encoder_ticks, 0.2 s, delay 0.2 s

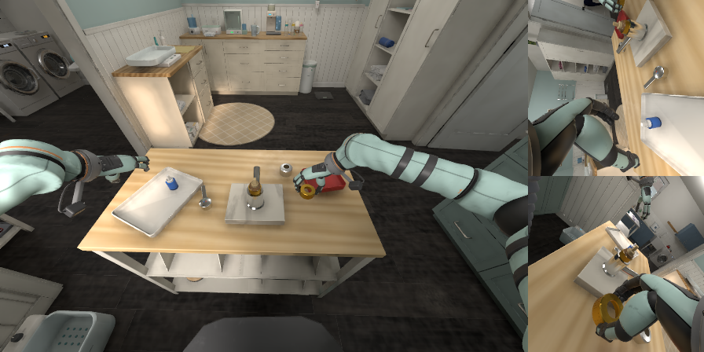R joints 67 62 -60 99 116 -63 -15, 505 -148 906, 0 0 -100, 25 97 0, 42, tips 13 12 104, 18 66 105, 4 65 105. L joints 19 82 -3 124 80 -67 3, 492 360 1003, 43 38 -82, -66 75 0, 59, tips 13 -3 105, 18 -75 105, 4 -75 105. Torso joints 230. Camera 152 -1 1354, 68 -1 -73, -1 -100 0
2806,2753,1365,3179,3371,1331,1879,42,13,12,104,18,66,105,4,65,105,2267,2980,2011,3456,2964,1281,2081,59,13,-3,105,18,-75,105,4,-75,105,230

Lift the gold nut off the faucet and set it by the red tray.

2726,2735,1321,3192,3130,1479,2043,27,14,24,103,18,57,104,3,61,105,2268,2980,2010,3456,2964,1281,2082,59,13,-4,105,18,-74,105,4,-75,105,230
